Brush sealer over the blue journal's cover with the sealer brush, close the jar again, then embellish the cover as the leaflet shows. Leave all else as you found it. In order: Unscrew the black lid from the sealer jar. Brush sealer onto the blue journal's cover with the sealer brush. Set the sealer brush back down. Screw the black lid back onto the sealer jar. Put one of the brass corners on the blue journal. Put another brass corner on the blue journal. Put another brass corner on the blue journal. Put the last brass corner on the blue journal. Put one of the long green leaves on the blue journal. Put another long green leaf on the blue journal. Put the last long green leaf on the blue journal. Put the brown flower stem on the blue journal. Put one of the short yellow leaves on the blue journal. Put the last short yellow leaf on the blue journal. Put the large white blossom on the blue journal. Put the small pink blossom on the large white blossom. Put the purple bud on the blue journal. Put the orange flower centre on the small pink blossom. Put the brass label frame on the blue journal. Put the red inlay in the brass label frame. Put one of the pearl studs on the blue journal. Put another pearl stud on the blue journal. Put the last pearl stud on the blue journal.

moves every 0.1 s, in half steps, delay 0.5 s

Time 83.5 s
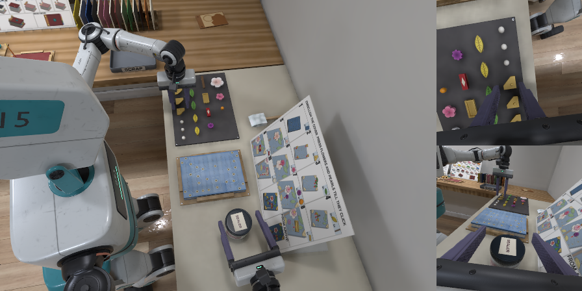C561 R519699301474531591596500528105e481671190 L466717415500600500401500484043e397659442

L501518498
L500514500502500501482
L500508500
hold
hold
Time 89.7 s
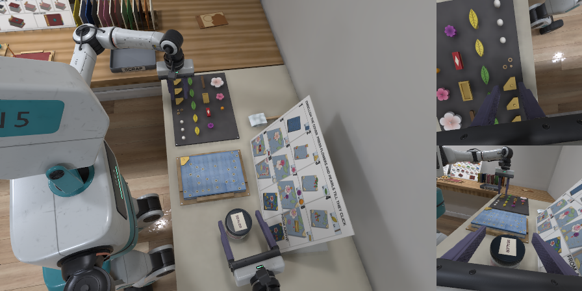C561 R519699301474531591596500528105e481671190 L464717427500600500401500484043e392660442

L503500499
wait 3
L498508499
L496516498
L498518499
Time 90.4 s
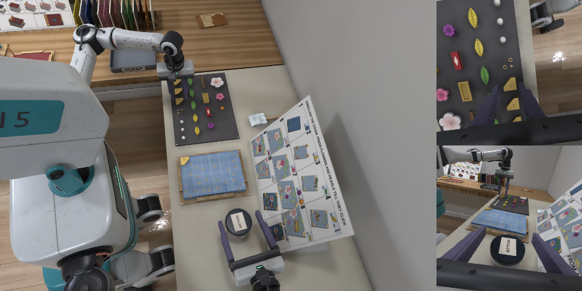C561 R519699301474531591596500528105e481671190 L465716427500600500401500484043e392660442

L498514499500500500483
L500508500
hold
hold
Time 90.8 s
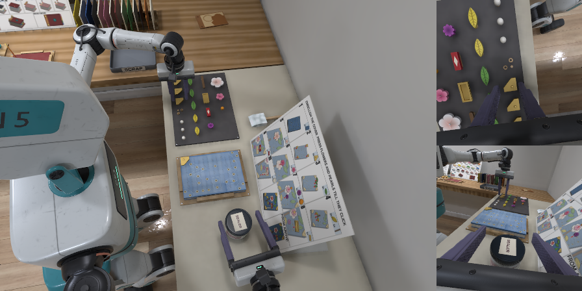C561 R519699301474531591596500528105e481671190 L465718427500600500401500484043e392660442

hold
L500500500
L500496500
L500478500500498500493
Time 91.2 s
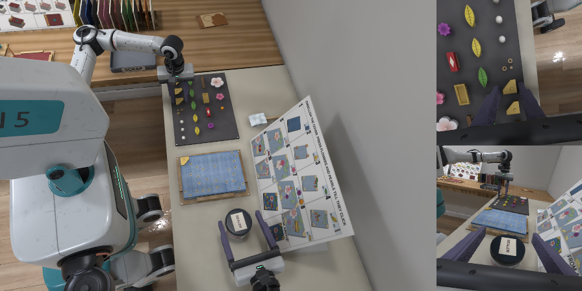C561 R519699301474531591596500528105e481671190 L464720427500600500401500484038e391661442

L500458496500498500504
L503452477500490500500
L506456455502480501500
L510472426502468501500
L514490402500456500500e546478494
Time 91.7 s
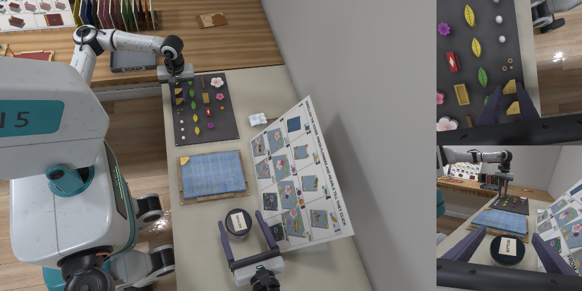C561 R519699301474531591596500528105e481671190 L464719427500600500401500484031e391661442

L517500390498450499500e554474491
L516502387497450501500e562476488
L516502387497450501500e572474481
L517500385498448499500e577470472
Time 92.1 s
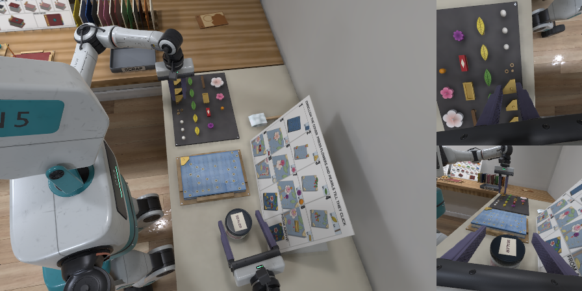C561 R519699301474531591596500528105e481671190 L465710420500600501404500473031e396657442

L517500385498448499500e577468468
L514500386498450499500
L516500387498450499500
L517500385498448499500
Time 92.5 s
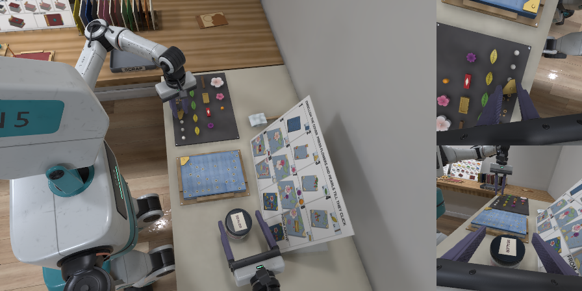C561 R519699301474531591596500528105e481671190 L469709396499600501420500440031e411651438

L518500388498448499500
L516500387498450499500e572466424
L516500387498450499500
L516500392498450499500
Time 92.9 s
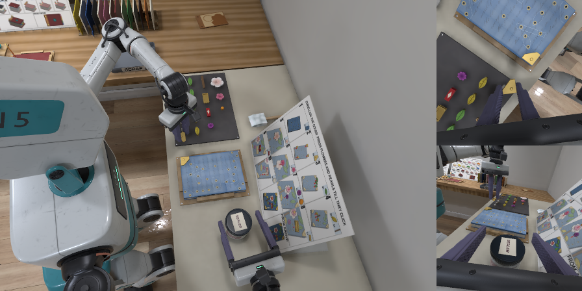C561 R519699301474531591596500528105e481670190 L472710371500600501448501415031e429644429

L515504406498456499500
L513508425499466497500
L509518454499478497500
L504526480498490499500
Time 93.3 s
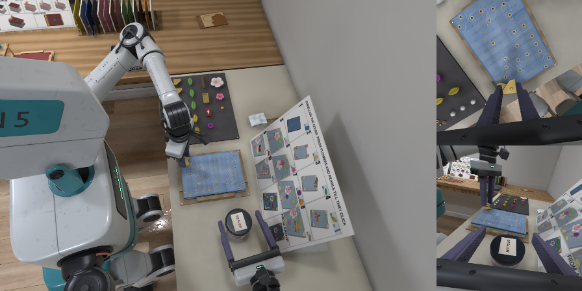C561 R519699301474531591596500528105e481670190 L476710343499600501489501401031e446637411

L501520494
hold
hold
hold
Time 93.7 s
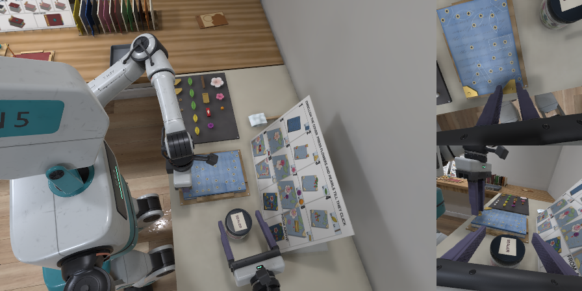C561 R519699301474531591596500528105e481670190 L478712327500600501515501401031e454635397

L499506502
L499510502
L502512501
L502512501
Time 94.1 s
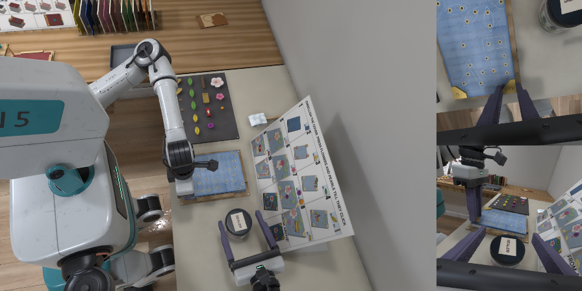C561 R519699301474531591596500528105e481670190 L478714326500600500516500401031e455636397

hold
hold
L500500500
hold
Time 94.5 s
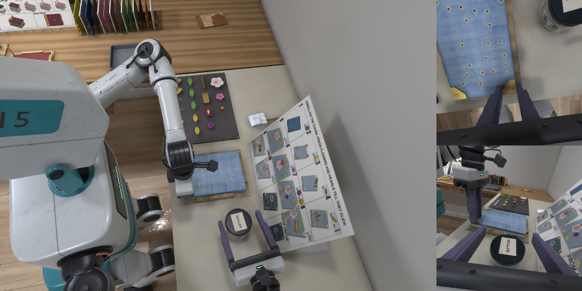C561 R519699301474531591596500528105e481670190 L478716326500600500516500401031e455637397

hold
hold
L500500500500500500514
L500500500500500500506
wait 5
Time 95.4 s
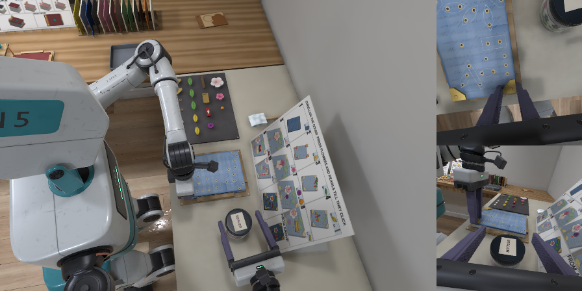C561 R519699301474531591596500528105e481670190 L478716326500600500516500401031e456637397

L499484502
L499464506500500500506
L495464537
L489476576
L484490602
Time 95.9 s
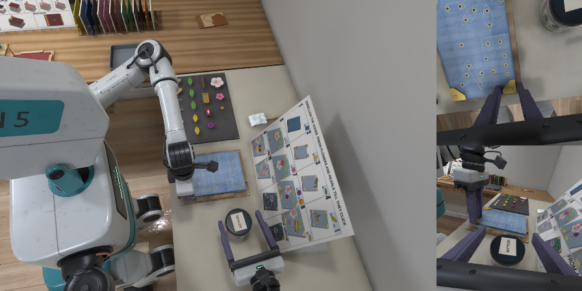C561 R519699301474531591596500528105e481670190 L478716326500600500516500401037e456637397

L482498612
L482500617
L481500618
L481500618e410520572
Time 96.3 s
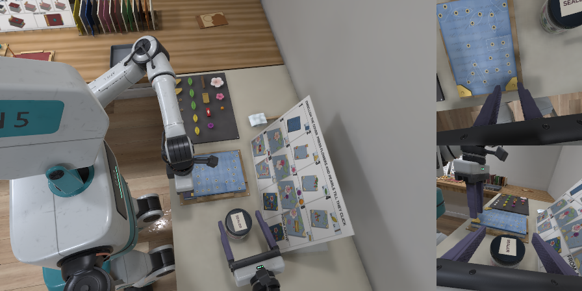C561 R519699301474530592596500528105e481670190 L477710332500600500516500401037e450635405

L481500618
L481500618
L481502618
L481500618
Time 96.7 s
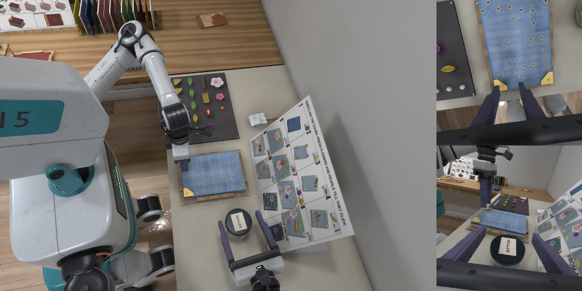C561 R519699301474530591596500528105e481670190 L474709357500600500516500401043e433640424

L482500621
L482500621
L483500619e434518511
L483500619
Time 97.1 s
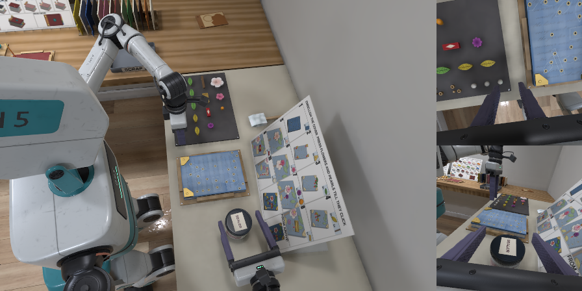C561 R519699301474531591596500528105e481670190 L469710386500600499516499401043e413646436

L484500617
L485508609
L486516592
L492528560
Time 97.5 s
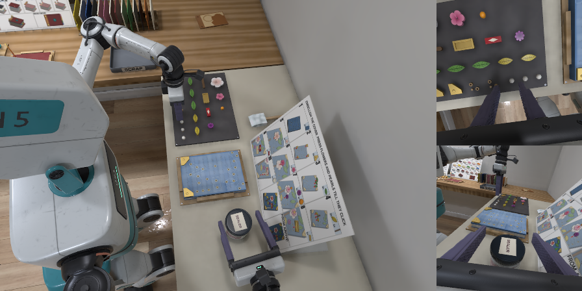C561 R519699301474531591596500528105e481670190 L466710409500600499516499401043e397653441

L498536530
L500526509
L501510503
hold
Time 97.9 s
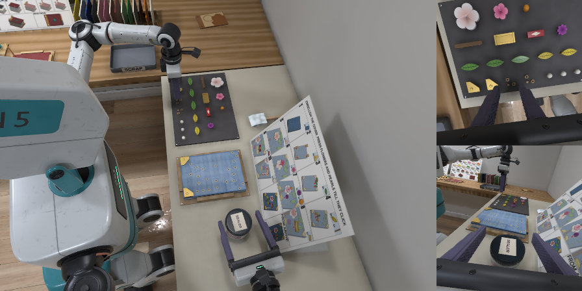C561 R519699301474531591596500528105e481671190 L462711433500600499516499401043e388657442

hold
L500506500
L498514499
L498518499
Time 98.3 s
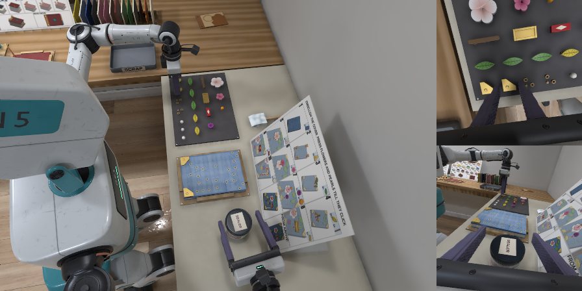C561 R519699301474531591596500528105e481671190 L461717439499600500516500401043e387659442

L500516500500500500483
hold
L500502500
hold
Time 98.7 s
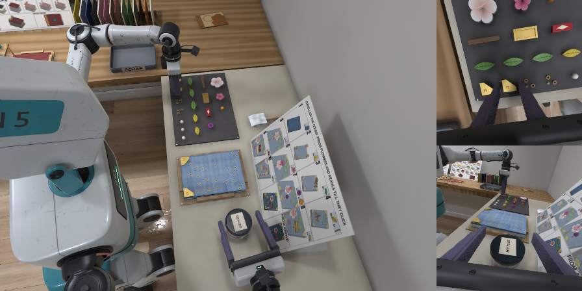C561 R519699301474531591596500528105e481671190 L461719439499600500516500401043e387659442

L500496500
L500476500
L502454496501502498493
L514450478501518498504
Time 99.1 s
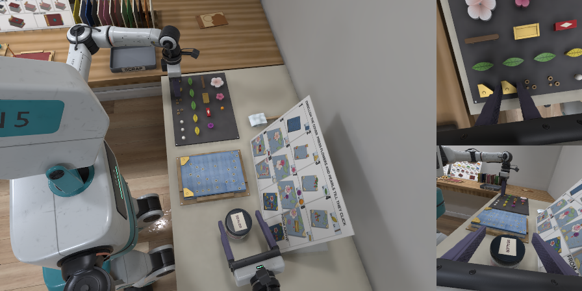C561 R519699301474531591596500528105e481671190 L461720439499600500516500401031e387660442

L528458455500538500500
L544476430499562502500e552468496
L558492407499580502500
L564500397500586500500
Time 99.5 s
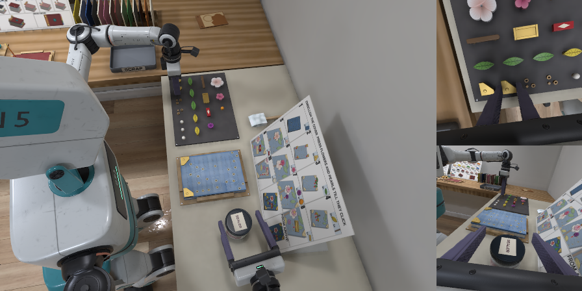C561 R519699301474531591596500528105e481671190 L461714438501600500514500401031e387659442

L565502395498588499500
L562500396498590499500
L564500397498590499500
L565500395498590499500e591482461
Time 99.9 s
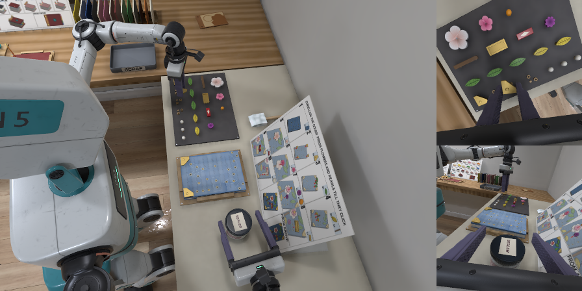C561 R519699301474531591596500528105e481670190 L470709424500600501472500404031e398653441

L565500395498590499500
L564500397499590497500
L564500397499588497500
L565500395498588499500
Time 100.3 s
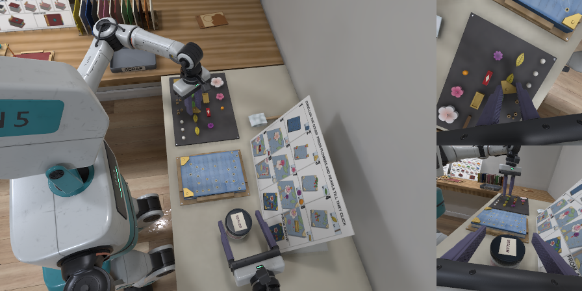C561 R519699301474531591596500528105e481670190 L484709401499600501417500444031e418649435

L565500395500590500500
L564500397499590497500e573500416
L564500397499590497500
L563500399499588497500
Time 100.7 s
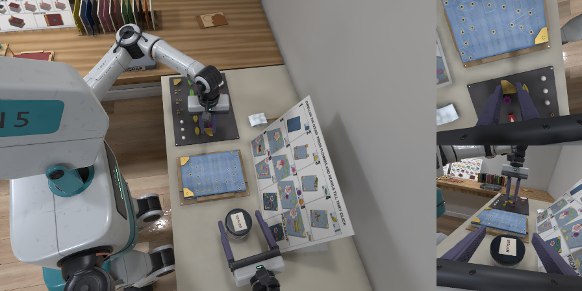C561 R519699301474531591596500528105e481670190 L498709378500600500400500509031e439648423

L561502404499584497500
L553502418499574497500
L543506436499558497500
L527518462499536497500
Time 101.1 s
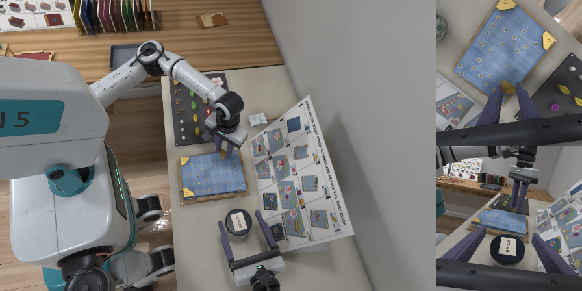C561 R519699301474531591596500528105e481670190 L512709355499600500428499570031e456648404

L513528484501516498500
L506522496501506498500
hold
hold
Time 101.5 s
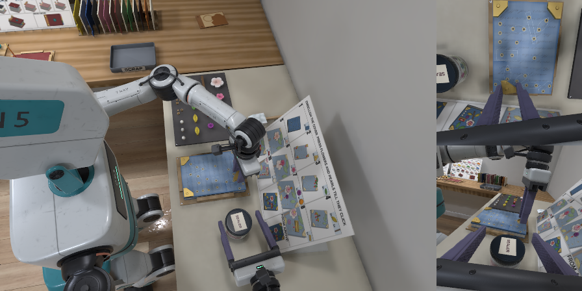C561 R519699301474531591596500528105e481670190 L524711335499600500479500598031e465651383

hold
hold
hold
L499498502
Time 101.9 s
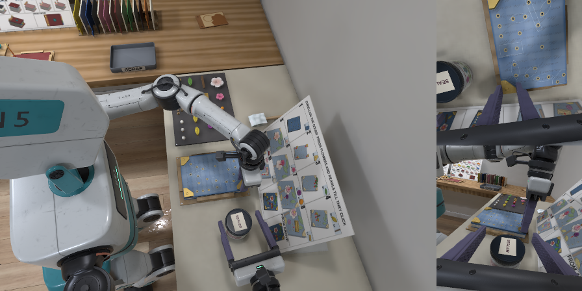C561 R519699301474531591596500528105e481670190 L525714334500600500484500599031e466653380

hold
L499500502
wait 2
L500506500
L500512500
L500512500
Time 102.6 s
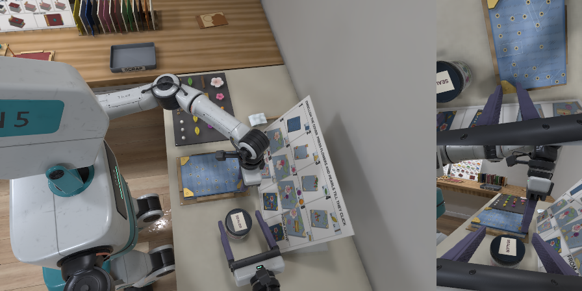C561 R519699301474531591596500528105e481670190 L525714334500600500484500599031e466653381

L500512500
L500514500
hold
hold
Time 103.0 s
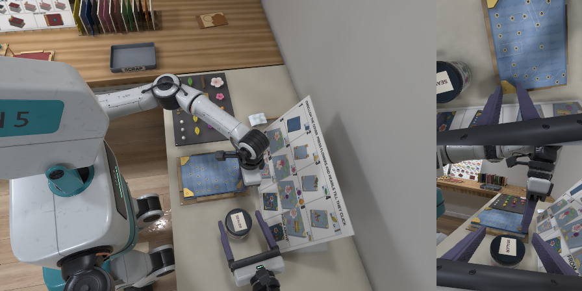C561 R519699301474531591596500528105e481670190 L525715334500600500484500599031e466653381

L500510500
L500506500
hold
L503506499
L502506501
L501506503
L498506504
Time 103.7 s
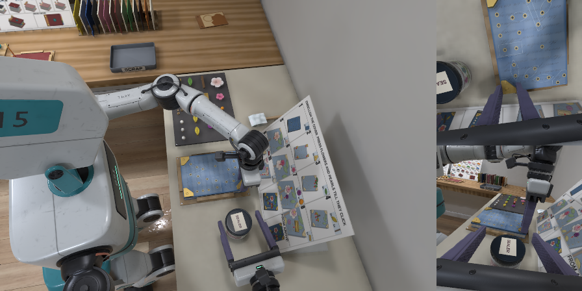C561 R519699301474531591596500528105e481670190 L525715334500600500484500599031e466653381

L497506503
L495506502
L496506500
L497506497
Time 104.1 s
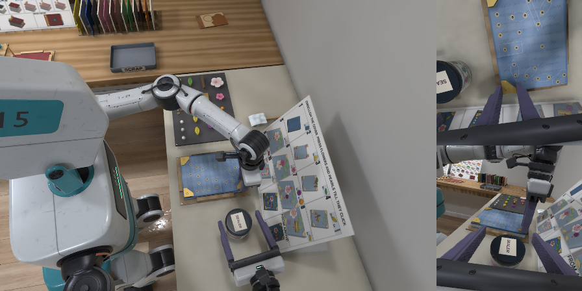C561 R519699301474531591596500528105e481670190 L525715334500600500484500599031e466654381

hold
L500506496
L503504497
L504500500
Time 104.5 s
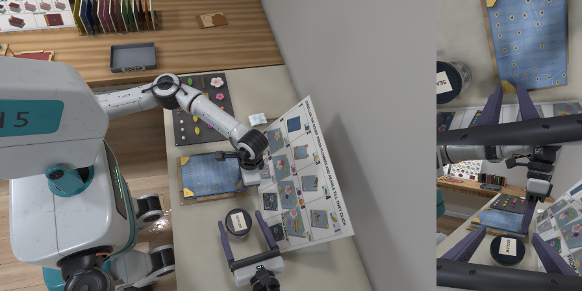C561 R519699301474531591596500528105e481670190 L525715334501600500484500599031e466653382

L506500502
L503502503
L501504503
L501504503
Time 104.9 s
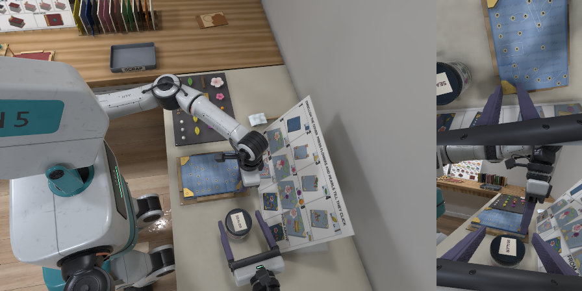C561 R519699301474531591596500528105e481670190 L525716334500600500484500599031e466654380

L501504503
hold
hold
L500500500
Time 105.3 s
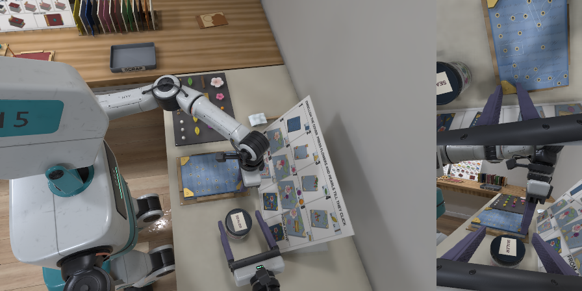C561 R519699301474531591596500528105e481670190 L525716334499600500484500599031e466654381

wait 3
L500500500500500500514
L500500500500500500506
hold
hold
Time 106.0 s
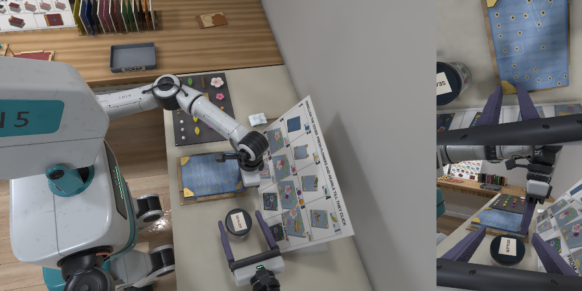C561 R519699301474531591596500528105e481670190 L525716334500600500484500599031e466654381

hold
hold
L500492500
L498474504500498500500
L493464517500492500506
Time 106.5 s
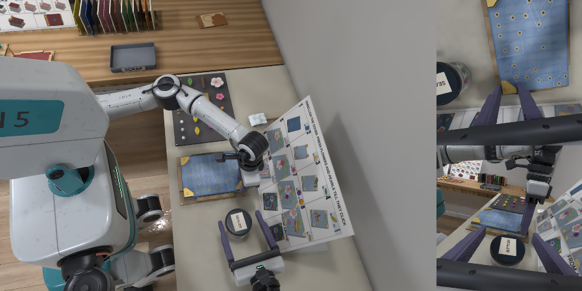C561 R519699301474531591596500528105e481670190 L525716334500600500484500599037e466654381

L477470547500482500500
L458484576500472500500
L449492593500466500500
L445498601499464502500
L443500602499462502500
